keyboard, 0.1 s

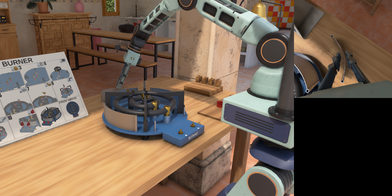R -138 382 1258, -40 91 -6, -15 0 99, 21. Base. Camera 462, 0 34 94, 100 0 0

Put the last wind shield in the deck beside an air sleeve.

> f8
